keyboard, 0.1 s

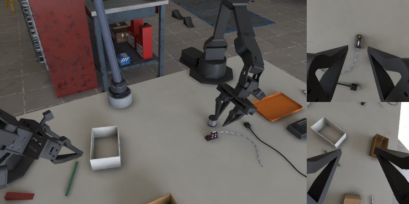R -190 444 389, 58 75 31, 69 -26 -67, 66. L 231 583 640, -36 92 -16, -43 -1 90, 39. Camera 1482, 0 62 78, 100 0 0

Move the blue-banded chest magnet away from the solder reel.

L> a1 f2 e1 x7
